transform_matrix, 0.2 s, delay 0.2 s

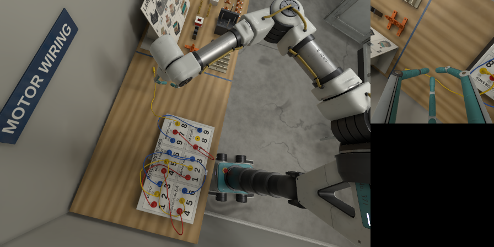R 585 -436 147, -3 -22 -98, 12 97 -22, 20, tips 0 -16 199, 14 9 200, -14 9 200. Base. Camera 565 -60 847, -10 -25 -96, -99 -7 12
matrix: -0.992 0.122 -0.026 0.585 0.125 0.968 -0.216 -0.436 -0.001 -0.218 -0.976 0.147; gripper: 0.020; thumb: 0.000 -0.016 0.199; index: 0.014 0.009 0.200; middle: -0.014 0.009 0.200
base: 0.000 0.000 0.000

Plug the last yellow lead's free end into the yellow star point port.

matrix: -0.985 -0.124 0.123 0.638 -0.174 0.730 -0.661 -0.510 -0.008 -0.672 -0.741 0.111; index: 0.015 0.009 0.200; middle: -0.015 0.009 0.200
